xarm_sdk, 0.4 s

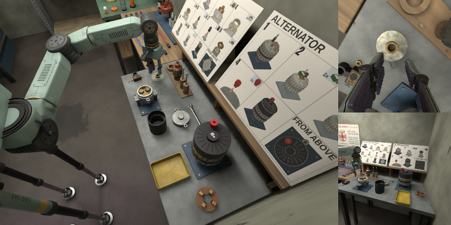R 720 281 68, 1 0 -100, 63 -78 1, 37. Base. Camera 562 -398 679, 17 54 -82, 93 -35 -4
arm.set_servo_cartesian([720.2, 280.7, 68.3, 179.7, -0.2, 39.0])
arm.set_gripper_position(261)
base.move(0.0, 0.0, 0.0)

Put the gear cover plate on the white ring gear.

arm.set_servo_cartesian([731.2, 295.8, 49.9, 179.7, -0.1, 39.4])
